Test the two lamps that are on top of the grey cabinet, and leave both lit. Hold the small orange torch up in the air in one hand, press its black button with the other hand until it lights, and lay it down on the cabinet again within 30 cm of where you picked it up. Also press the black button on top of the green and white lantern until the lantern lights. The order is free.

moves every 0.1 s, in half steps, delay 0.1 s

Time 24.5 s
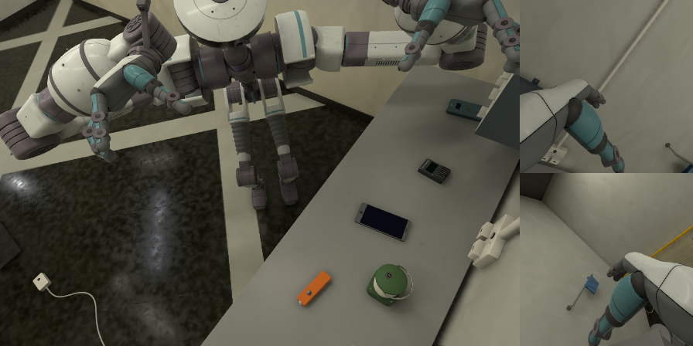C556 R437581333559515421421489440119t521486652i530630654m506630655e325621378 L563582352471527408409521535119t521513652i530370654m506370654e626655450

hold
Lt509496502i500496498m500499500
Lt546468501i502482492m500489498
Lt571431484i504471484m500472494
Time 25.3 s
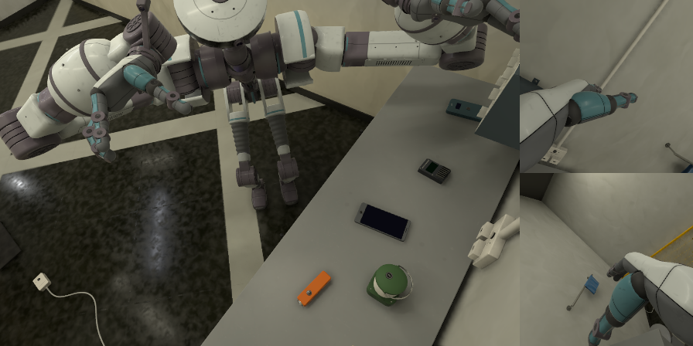C556 R437581333559515420421489440119t521486652i530630654m506630655e325621378 L563582352471527408409521535063t603413616i536335633m506326640e626655450

Lt487491497i498504504m500501501
Lt495510509i491533525m499528519
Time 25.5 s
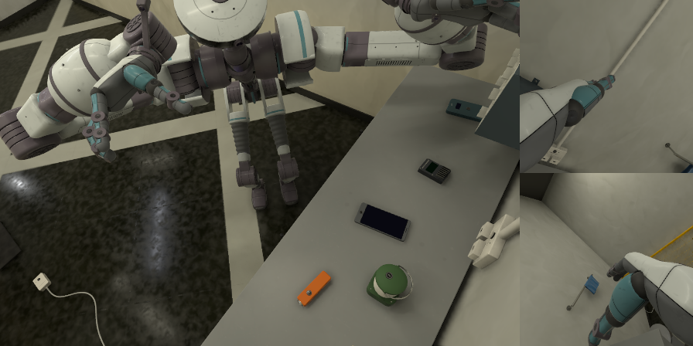C556 R437581333559515420421489440119t521486652i530630654m506630655e325621378 L563582352471527408409521535037t581377594i537325623m506313629e626655450

Lt489527515i488572534m499593519
Lt477543513i491597524m502622476
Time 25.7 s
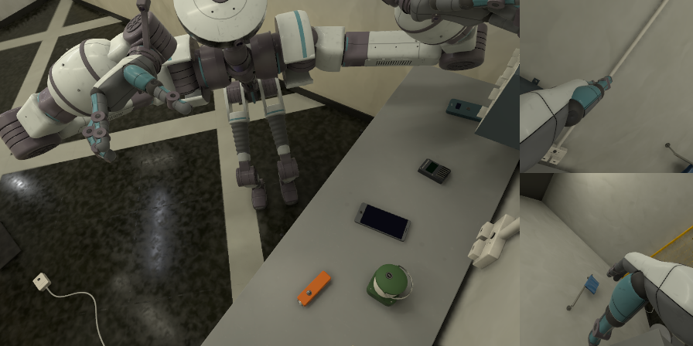C556 R437581333559515420421489440119t521486652i530630654m506630655e325621378 L563582352471527408409521535030t577378597i534335632m506321636e626655450

Lt462553499i497577507m503593448
Lt467542492i500541497m503539449
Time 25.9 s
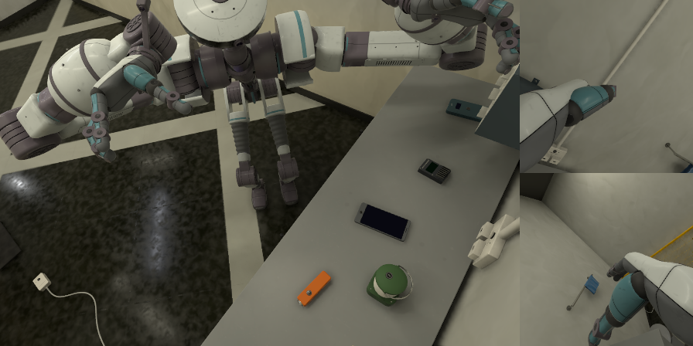C556 R437581333559515420421489440119t521486652i530630654m506630655e325621378 L563582352471527408409521535000t566400610i525393658m505406647e626655450

Lt479526492
Lt488509494i500502499m500503492
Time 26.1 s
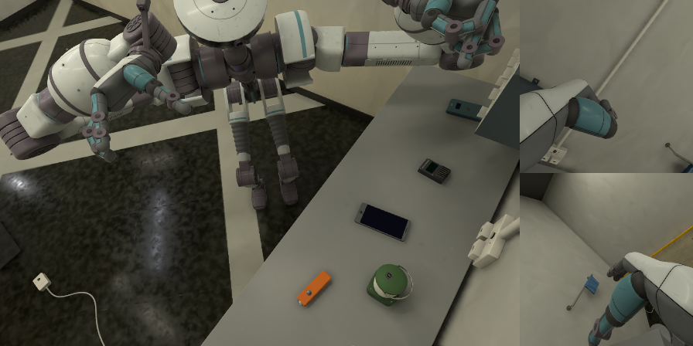C556 R437581333559515420421489440119t521486652i530630654m506630655e325621378 L563582352471527408409521535000t543436607i526441654m508444599e626655450

Lt490504496m501501495
R504510495501498503500t500503501i500497501m500496500 L499506497t496502497
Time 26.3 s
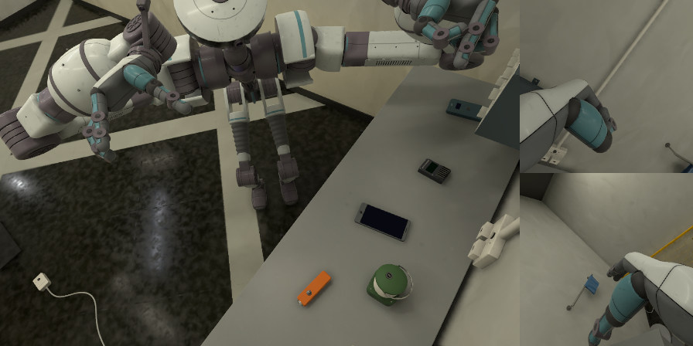C556 R437581333559515420421489440119t521486652i530630654m506630655e325621378 L563582352471527408409521535000t536444605i525435655m508445596e626655450

R513524490500494504500t500507501i500493501m500493500 L497514497501502498500t499500496i500501499m500500498
R523542479501488509500t500510501i500490501m500490500 L494524493500504494500t499499496
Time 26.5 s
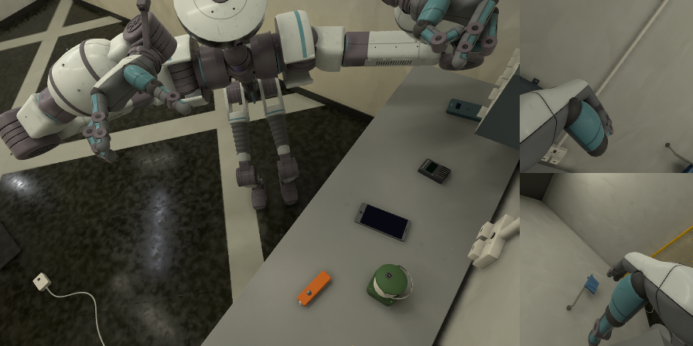C556 R437582333559516421421489439119t521487652i530629654m506629654e324622378 L563582352471527408409521535000t533447605i526439654m509446593e626655450

R531560471502484516500t500511500i500490500m500489500 L493532491502508490500t499499498
R537572465503478520500t500510500i500490500m500489500 L492542488503510488500t499498498
